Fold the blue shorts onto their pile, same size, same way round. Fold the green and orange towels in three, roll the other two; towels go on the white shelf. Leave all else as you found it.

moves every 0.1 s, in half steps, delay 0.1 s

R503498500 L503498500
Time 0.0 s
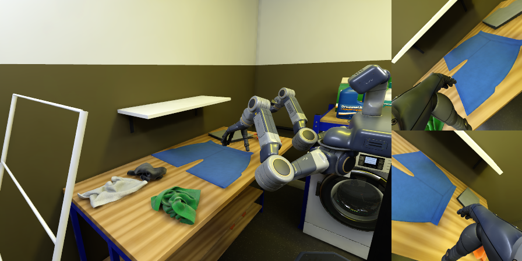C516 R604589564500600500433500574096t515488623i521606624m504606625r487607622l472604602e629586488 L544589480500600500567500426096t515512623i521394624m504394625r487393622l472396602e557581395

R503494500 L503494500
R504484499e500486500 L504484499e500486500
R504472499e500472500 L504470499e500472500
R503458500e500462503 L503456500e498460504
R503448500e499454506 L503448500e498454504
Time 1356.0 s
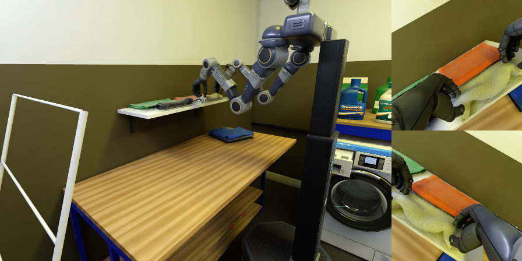C516 R537541629484598486419495558023t515528624i521565625m504566625r487566622l473569609e613548592 L507541593512598518568505427024t515472625i521434625m504433625r487433622l473431609e558547526

R502514499 L502514499
R502514499499500498500 L502514499
R500514497 L502512499
R499514498 L502514499
R499512498 L500512500t499501500
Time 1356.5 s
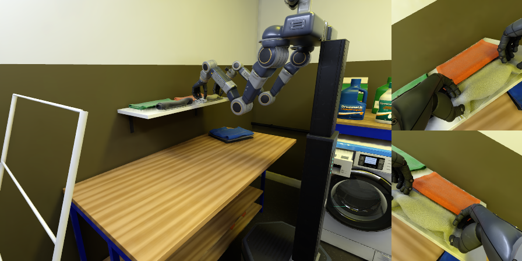C516 R537545629484598486419496558022t515528624i521565625m504566625r487566622l473569609e615549591 L507545593512598518568505427023t516472625i521434625m504434625r487433622l473431609e559549525

R502510499i500501500 L500510500t498501500
R502508499t500499501 L502510499
Rm500501501
Ri500501501 L500506500
hold
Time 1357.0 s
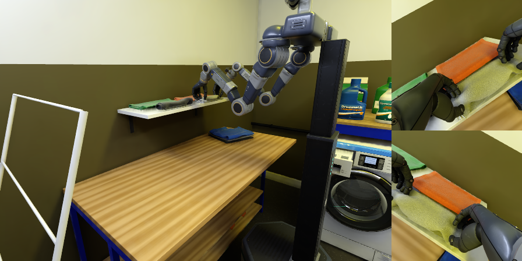C516 R537546629484598486419495558023t515528625i521565625m504565625r487566622l473569609e615549590 L507546593512598518568505427024t515472624i521434625m504434625r487433622l473431609e559549525

Ri500502501 Li500499501
Rt500506500i500495500m500496501r500494500l500495500 L502504499t499495500i500503500m500505500r500505500l500505500
R502502499 L502502499t500495500i500505500
R502500499t500506500i500494500m500495500r500494500l500495500 L500500500t500495500i500506500m500505500r500506500l500505500
R500498497t500507499i500493499m500494499r500494500l500495500 L502498499t500494500i500505500m500505500r500506500l500506500
Rt500507499i500493499m500494499r500494500l500495500 L502498499i500506500m500505500r500506500l500505500
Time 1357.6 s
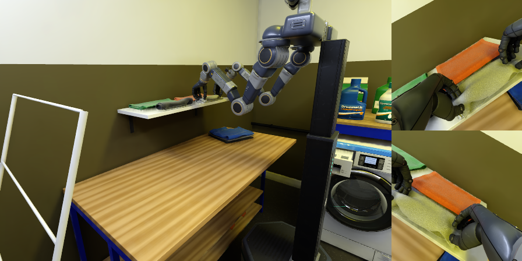C516 R537546629484598486419495558014t515532625i521560626m504562626r487560622l472563609e615549591 L507545593512598518568505427018t515470625i521438626m504439625r487439622l472437609e559549525

Rt500507500i500494500m500495500r500494500l500494500 Lt500498499i500507499m500505500r500506500l500506500
R503500498t500506500i500495500m500495500r500494500l500494500 L503500498i500508499m500506500r500506499l500506500
Rt500507500i500494500m500495500r500494500l500494500 Li500508499m500506499r500506499l500506500
Rt500510499i500493499m500494500r501494499l500494500 Li499507499m500506499r500506500l500506500
Rt500505499i500492498m500493499l500495500 Li499507499m500506499r500505500l500506500
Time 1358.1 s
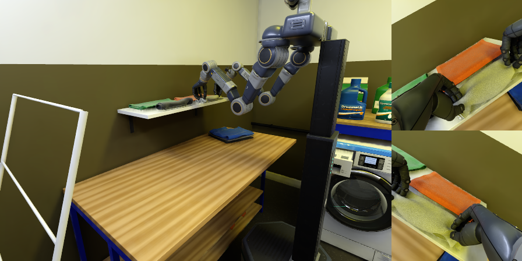C516 R537545629484598486419495558003t515537626i522554627m504556626r487550622l472553610e615549591 L507545594512598518568505427011t516471625i522445626m504446626r487449621l472446610e559549525

Ri499495499m500492499 Li500507499m500506500
Rt501516495i498491497m500495497 Lm500504500
Rt502528490i498486495m501494496 Lt500485497i499507497m501504498
Rt504538484i498481492m501491495 Lt501473492i498511495m501506496
R503502498m501491495 Lt503465487i498516493m501509495
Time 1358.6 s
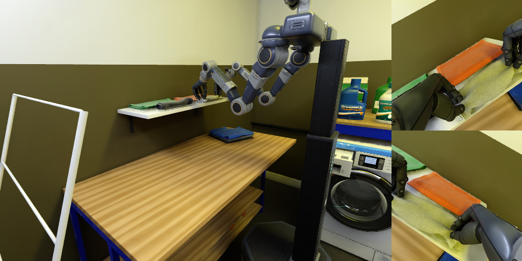C516 R537545629484598486419495558001t515537626i522552626m504553626r488547621l472549610e615549591 L507545593512598518568505427005t516470625i521451625m504451626r487452622l472451610e559549525

hold
hold
Lt503468487i499517492m501509496
Li499518492
Lt503468487
